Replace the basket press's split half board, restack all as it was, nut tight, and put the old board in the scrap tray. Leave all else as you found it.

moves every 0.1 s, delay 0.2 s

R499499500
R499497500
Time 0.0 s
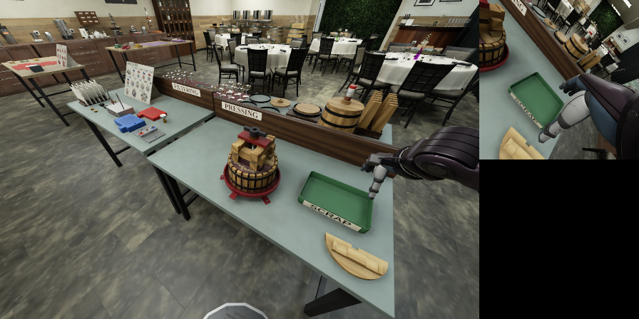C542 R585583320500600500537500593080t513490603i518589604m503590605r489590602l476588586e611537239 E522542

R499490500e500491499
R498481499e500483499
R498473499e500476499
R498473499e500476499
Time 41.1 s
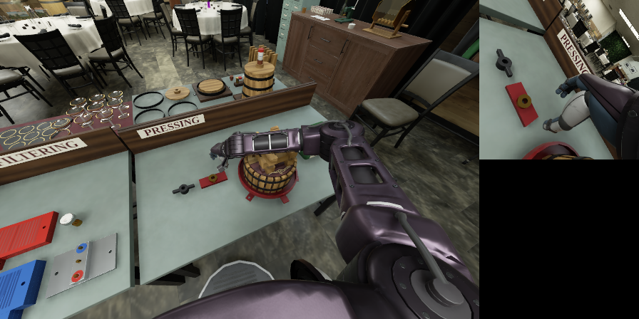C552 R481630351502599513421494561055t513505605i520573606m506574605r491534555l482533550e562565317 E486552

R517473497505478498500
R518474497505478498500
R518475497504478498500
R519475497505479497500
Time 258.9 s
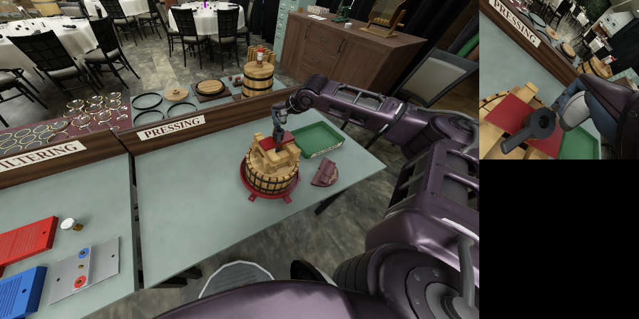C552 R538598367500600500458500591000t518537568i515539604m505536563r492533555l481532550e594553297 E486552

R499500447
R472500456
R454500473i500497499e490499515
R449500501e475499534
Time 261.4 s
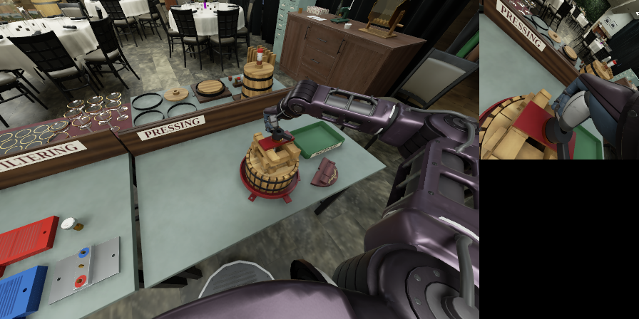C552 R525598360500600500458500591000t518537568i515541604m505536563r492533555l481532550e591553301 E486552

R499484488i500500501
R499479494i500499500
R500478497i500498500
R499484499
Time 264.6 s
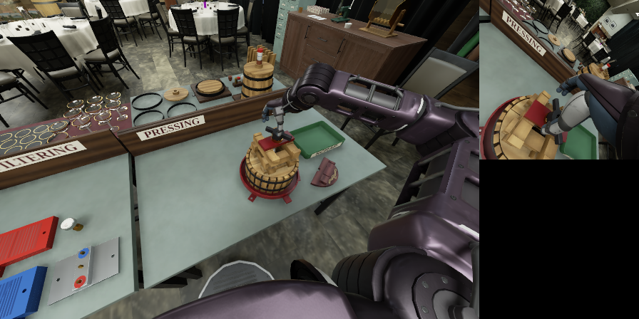C552 R525584351500600500458500591064t513501604i520576605m505579605r492533555l482532550e594549297 E486552

R500487488t501516500i499491500m500492500r500501499l500501499
Rt500497500i500500499m500498500r500500501l501500501
R499499499i500502500
hold
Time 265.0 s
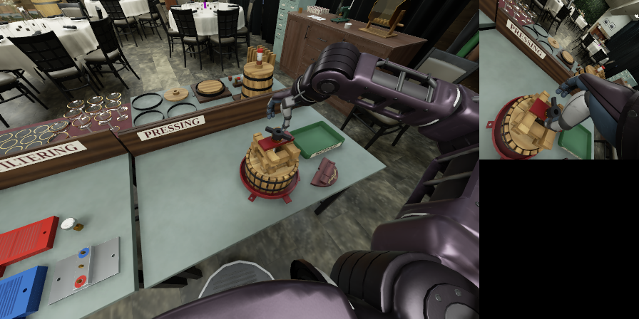C552 R527574343500600500458500591050t513510605i520572605m505574605r492534555l482533550e597544294 E486552

hold
Rt500498500
hold
B503495499
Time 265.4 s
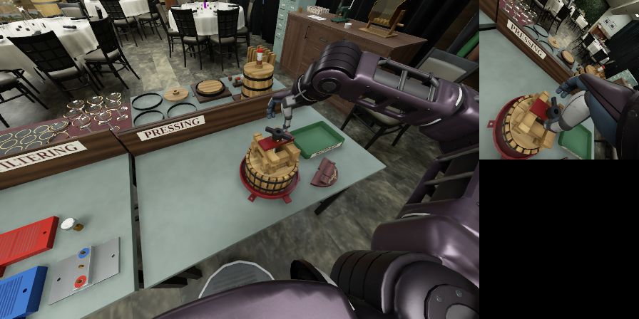C552 R527574343500600500458500591055t512506605i520574605m505573605r492534555l483533550e597544294 E486552

B508487497
B514476495
B519467494
B524458492
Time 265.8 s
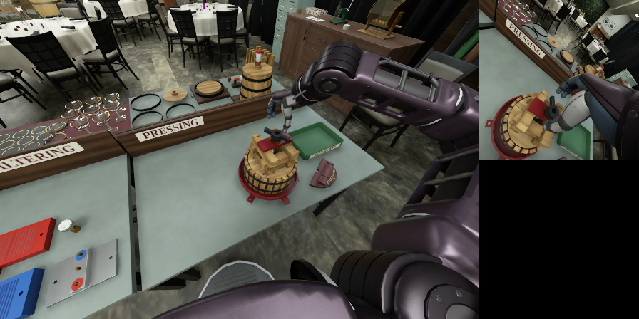C551 R527574343500600500458500591056t512505605i520574605m505573605r492534555l483533550e598544294 E486552

B528451491
B531446490
B533442489
B534440488
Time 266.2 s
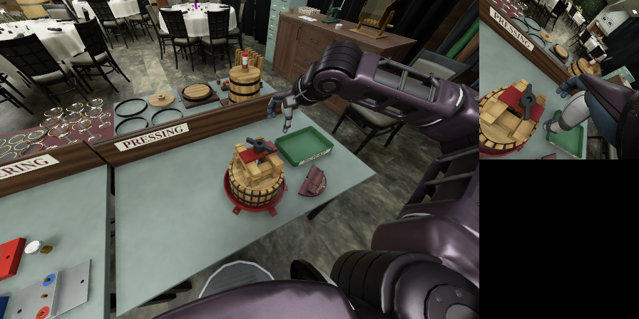C552 R527574343500600500458500591056t512505605i520574605m505573605r492534555l483533550e597544294 E486552

B534440488
B533442489
R497499498 B532443489
B529449490
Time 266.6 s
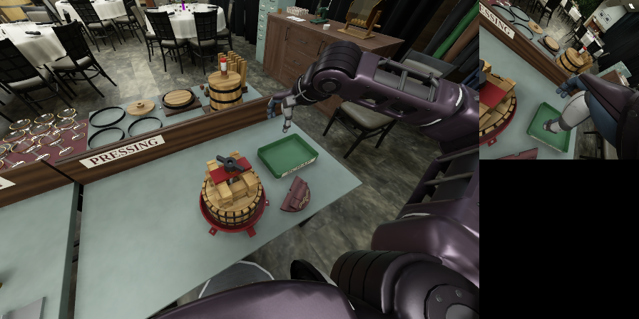C552 R527574343500600500458500591056t512505605i520574605m505573605r492534555l483533550e594544291 E486552

B526455491
B522463493
B517471495
B511481497
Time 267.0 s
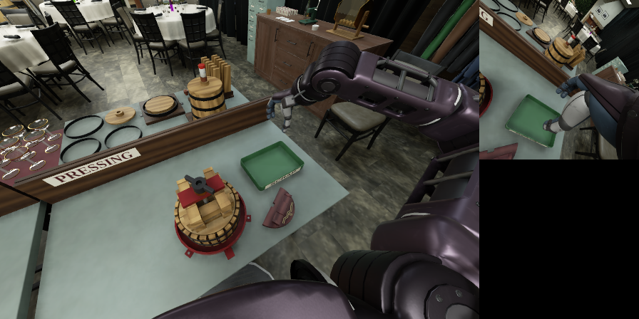C552 R526574343500600500458500591056t512505605i520574605m505573605r492534555l483533550e596544293 E486552

B505491498
hold
hold
hold
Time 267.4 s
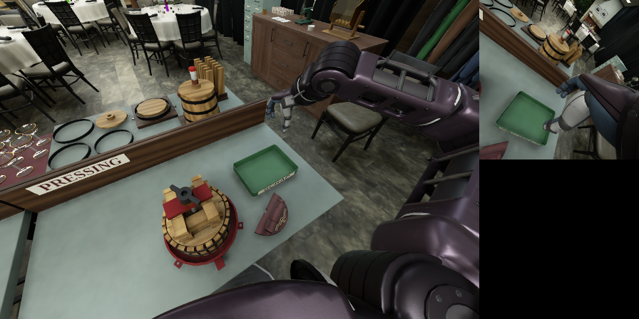C552 R526574342500600500458500591056t512505605i520574605m505573605r492534555l483533550e596544293 E486552

hold
hold
hold
hold
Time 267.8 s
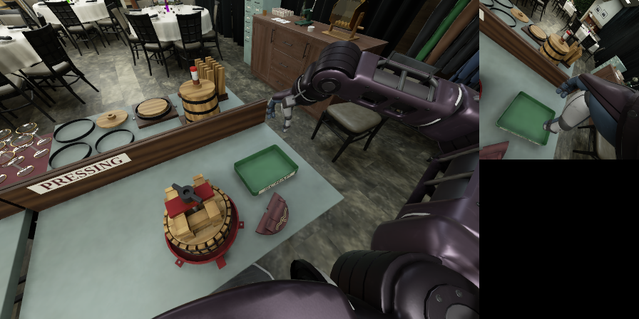C552 R527574343500600500458500591056t512505605i520574605m505573605r492534555l483533550e597544293 E486552

hold
hold
hold
R501511495500499500500
R503524489
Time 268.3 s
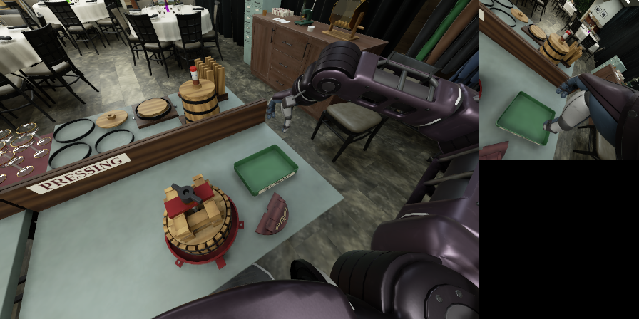C552 R527574343500600500458500591056t512505605i520574605m505573605r492534555l483533550e597544294 E486552

R506540483499496501500
R507548480498493502500
R508553478497490503500
R508554477497488504500
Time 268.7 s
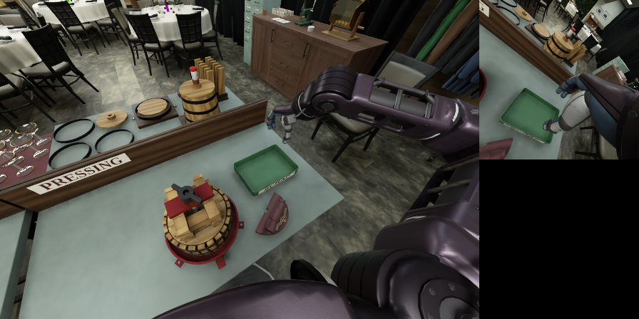C552 R529587338499600499454501589056t512505605i520574605m505573605r492534555l483533550e601549288 E486552

R509555477497487504500
R509555478497486504500
R509555478496486504500
R508555479496485505500
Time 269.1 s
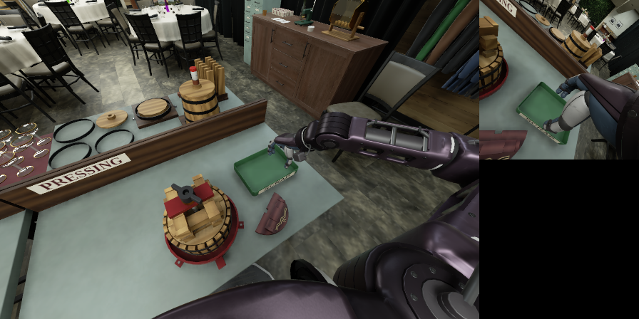C552 R531605330495600495442501581056t512505605i520574605m505573605r492534555l483533550e605553282 E486552

R508554479496486505500
R508555479497486504500
R508555480497488503500
R507556480497489503500
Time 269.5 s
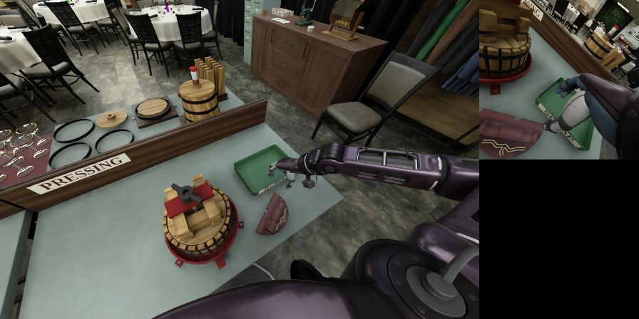C552 R535628321490599488426501567056t512505605i520574605m505573605r492534555l483533550e607557277 E486552

R506556483498491503500e491515514
R505553485499493502500e489515517
R503544490e489515515
R501533494
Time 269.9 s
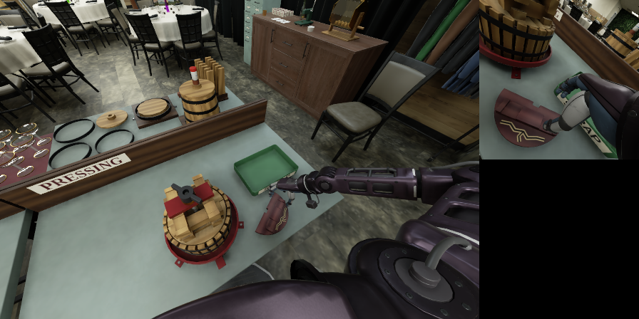C552 R538647315488598483419500558056t512505605i520574605m505573605r492534555l483533550e605562280 E486552

R500519497
hold
hold
hold
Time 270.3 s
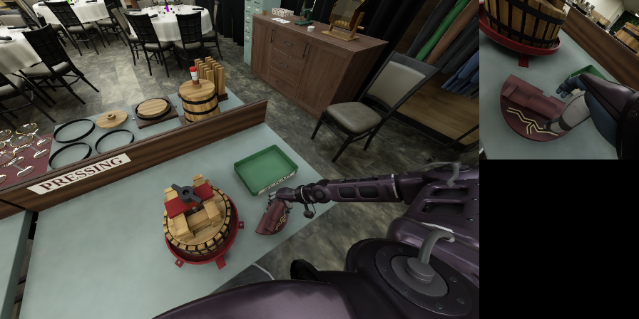C552 R539659313488598483418500557056t512505605i520574605m505573605r492534555l483533550e602567284 E486552

hold
hold
hold
R497499499
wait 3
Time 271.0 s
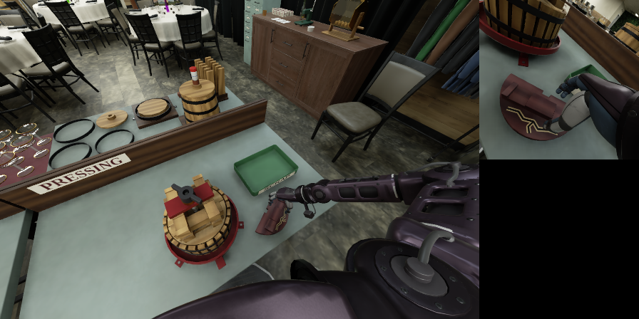C552 R539658313488598483418500557056t512505605i520574605m505573605r492534555l483533550e601567284 E486552

R498504500500497500500t500504500i500495500m500495500
R497509500500494500500e495507505
R497514500500493500500m500495500e494512505
R497515500500495500500t500504500i500495500m500495500
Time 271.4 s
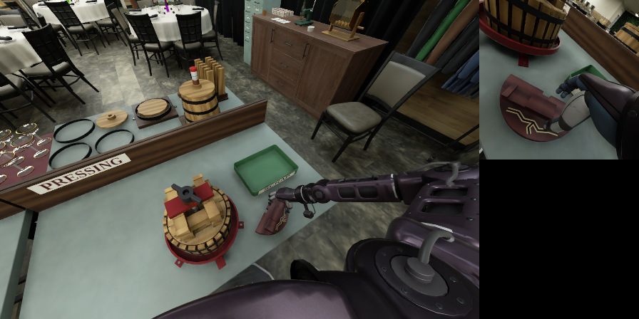C552 R538659313488598483416500555052t513506605i520572605m505571605r492534555l483533550e601568285 E486552

R499511500i500495500m500495500
Rt500504500i500495500m500495500
Rt500504500i500495500m500495500
Rt500504500i500495500m500495500
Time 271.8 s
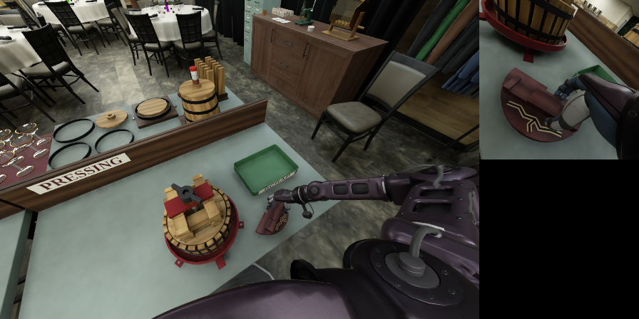C552 R538664313489598482413500550042t513511605i520566605m505565605r492534555l483533550e599572286 E486552

Rt500504500i500495500m500496500
Rt500505500i500495500m500495500
Rt500505500i500495500m500496500
Rt500500499i500495500m500496500
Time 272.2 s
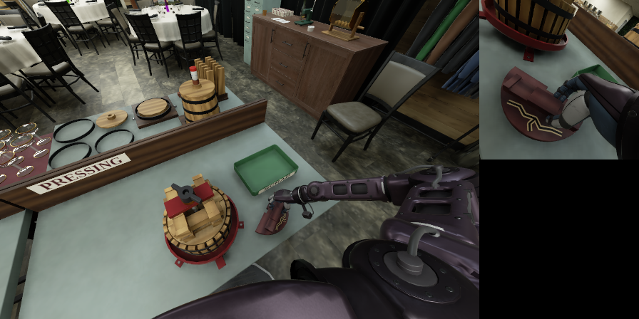C552 R538664313489598482413500550033t513514605i520561605m505560605r492534555l483533550e599572286 E486552

Rt500502500i500499500m500499500
Rt501513497i499495498m500495498r500500499l500500499
Rt502526493i499490497m500491496r500500497l500500498
Rt503532489i498486495m499487494
Rl500500498
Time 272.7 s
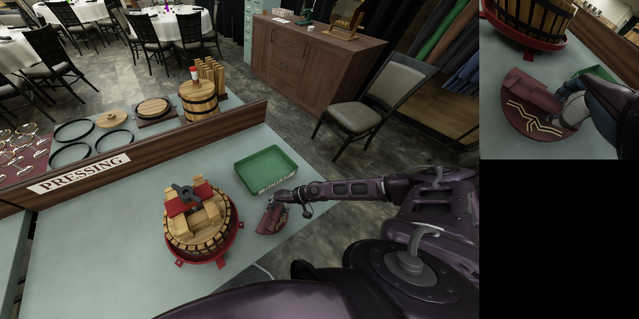C552 R538664313489598482413500550027t513517604i520557605m505557605r492534554l482533549e599572286 E486552

R498492500i498485495m499486494r500500498l500500498
R498480500r500500498
R498466507r500500498l501500498
R497456517499503500500
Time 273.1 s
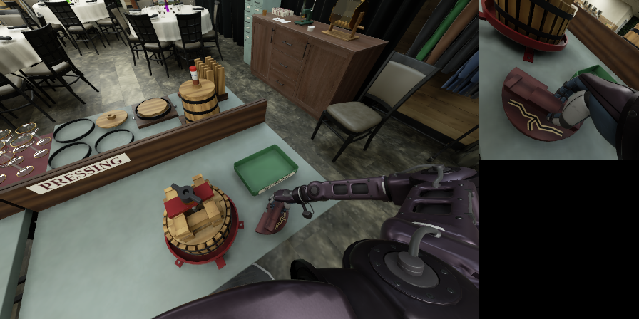C552 R538662313489598482413500550026t513518604i519557605m505557605r492534552l482533547e599571286 E486552

R496454531499506501500r499500498l500500498
R495459542498508501500
R495467550498509501500e493492513
R494473555498510501500r500501498l500501498e488495519
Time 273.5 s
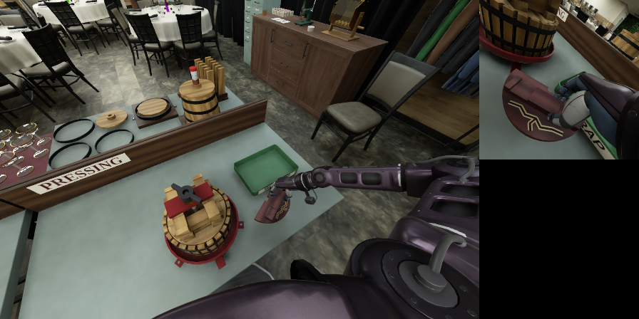C552 R537646324488598482417500555026t513518604i519557605m505557605r492534550l482533545e602563285 E486552

R495478559499511502500e484497523
R496482560499511502500
R497488560499511502500
R498497560499510501500
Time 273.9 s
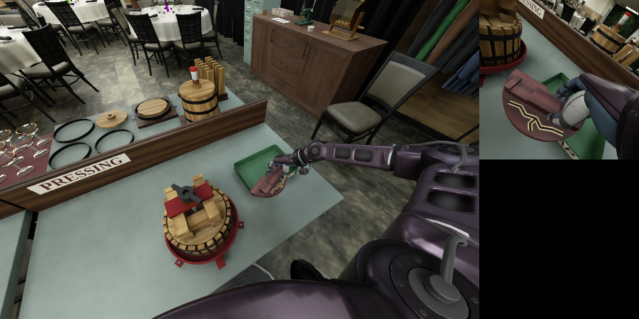C552 R536637345483597481425500566026t513518604i519557605m505557605r492535548l482534543e596562294 E486552

R498509555499508501500
R498522546500505500500
R499530530500503500500r500501499l500501500
R499532514
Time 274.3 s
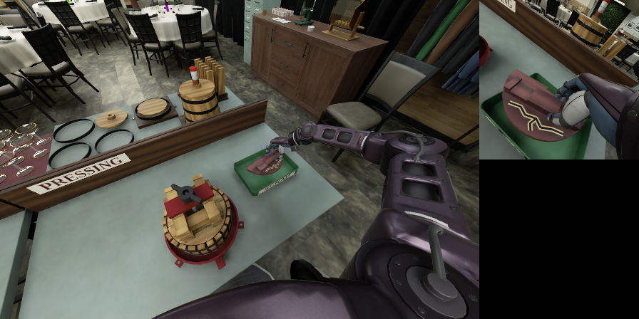C552 R535638364480596481432500573026t513518604i519557605m505557605r492535548l482534543e588566301 E486552

R500525503
R500513498
R500503498
hold
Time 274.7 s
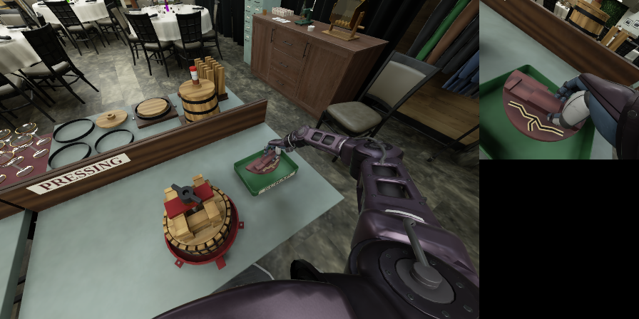C552 R535649370479596481433500574026t513518604i519557605m505557605r492535547l482535543e577576306 E486552

hold
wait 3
R501498499
Rt502530490r500501500
hold
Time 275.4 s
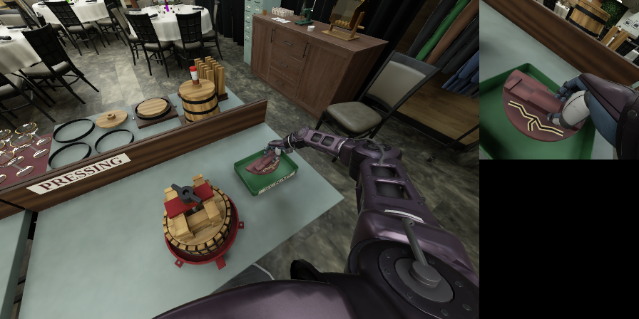C552 R535649370480596482433500574026t513518604i519557605m505557605r492535547l482535543e577576306 E486552

R499499498
hold
R499503499
R498509500
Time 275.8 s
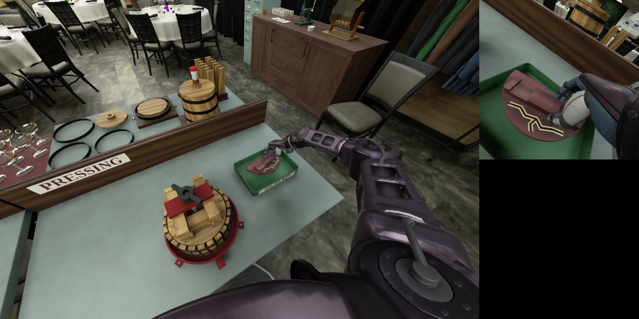C552 R535649370480596482433500574026t512518604i519557605m505557605r492536547l482535543e577576306 E486552

R497515500
R497517500499499501500
R498519500
R499519500
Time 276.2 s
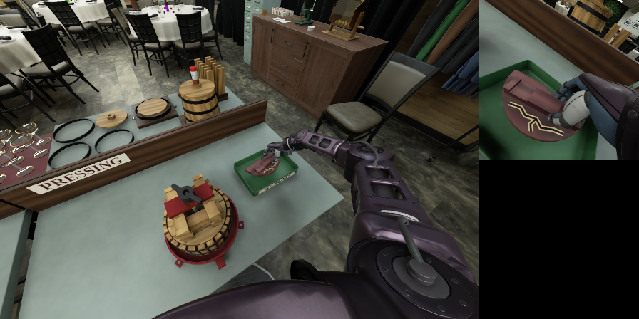C552 R535654370479596481433500574026t512518604i519557605m505557605r492536547l482535543e574580306 E486552

R499518500
R499516499
R499511499
R499506498
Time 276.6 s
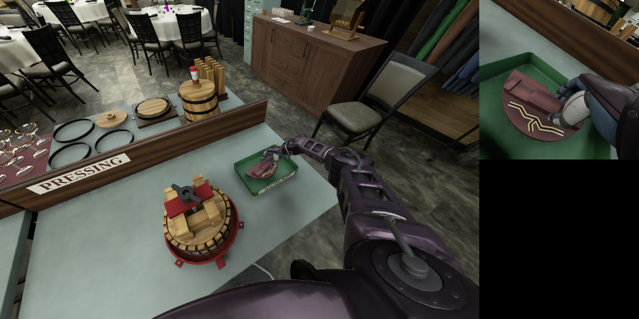C552 R535661371479596480432500574026t512518604i519557605m505557605r492536547l482535543e569585307 E486552

R500501499
hold
hold
R499500499501500499500t502523493i499488497m500489496
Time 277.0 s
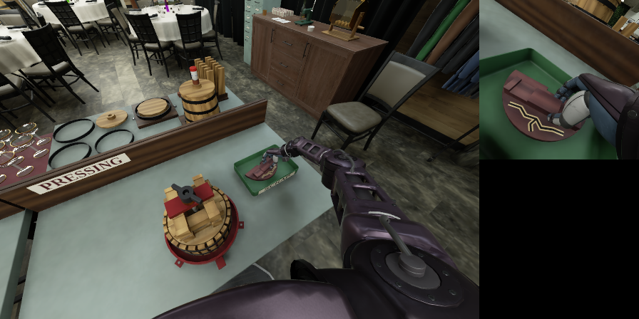C552 R535663371479596480432500574026t512518604i519557605m505557605r492536547l482535543e565587307 E486552

R499499499t501508499i500496499m500496499
R499499498501500499500t500499500i500501500m500501500
Rt500497500i500503500m500503500
Rt500496500i500505500m500505500
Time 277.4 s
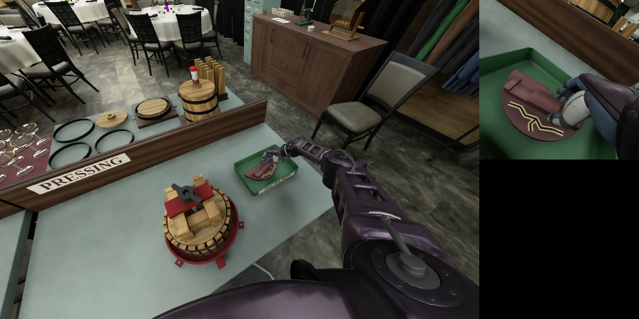C552 R535663371480596481433500574028t512516605i519557605m505557605r492536547l482535543e566587307 E486552

Rt500490499i500513500m500513500r500498502l501498502
Rt500492500i500510500m500510500r500498503l500499502
Rt500496500r500498506l500498505
R500490500e506490502
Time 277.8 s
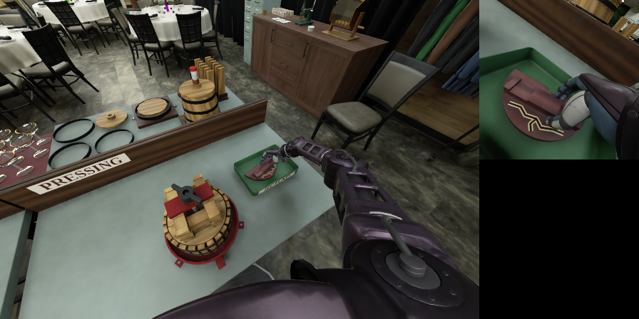C552 R535663370480596481433500574047t512509604i519568605m505568605r492535549l482534544e567587307 E486552

R500479500499500501500t501501500l500500502
R502462498r500500502l501500501
R503452493r500500502l501500501
R512448485
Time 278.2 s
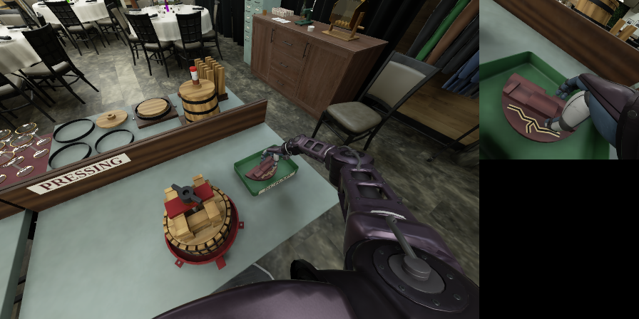C552 R535657370479596481433500574048t513508604i519570605m505570605r492534553l482533548e571582307 E486552

R520454475l500500502
R524465472
R521474474e531477479
R513485483
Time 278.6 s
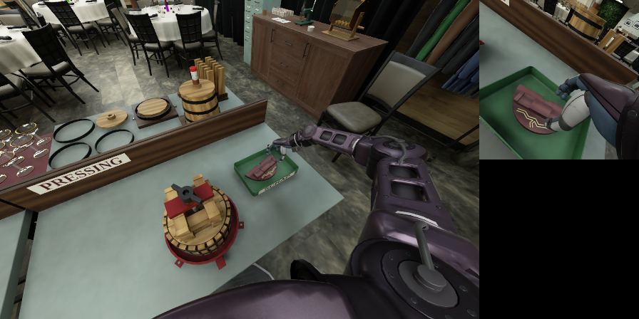C552 R540641365479596481433500574048t513509604i519570605m505570605r492534555l482533549e584571303 E486552

R505493492
hold
hold
hold
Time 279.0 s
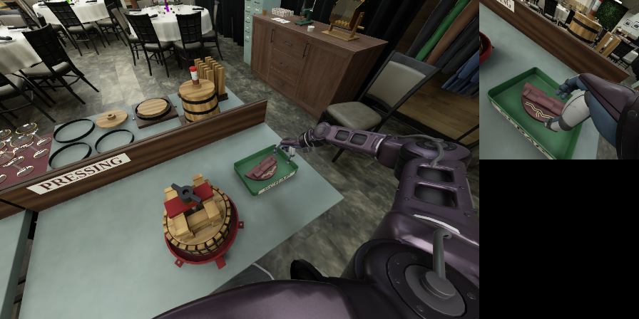C552 R545636360479596481433500574048t513509604i519570605m505570605r492534555l482533550e593565297 E486552

hold
hold
hold
hold
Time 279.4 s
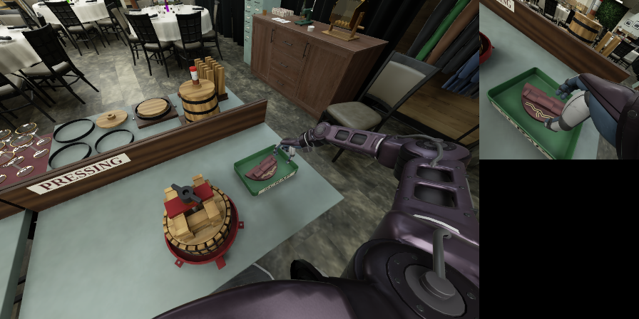C552 R545636360479596481433500574048t513509604i519570605m505570605r492534555l482533550e592565297 E486552

hold
hold
hold
hold
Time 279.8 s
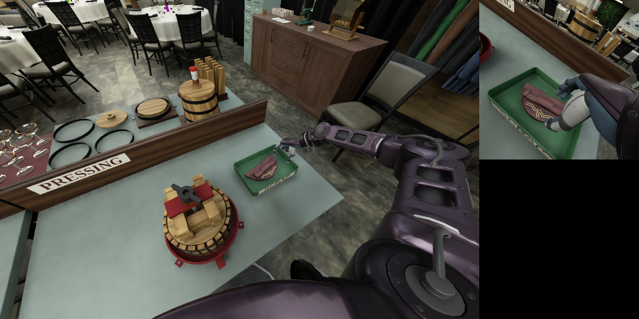C552 R545636360479596481433500574048t513509604i519570605m505570605r492534555l482533550e592565297 E486552

done
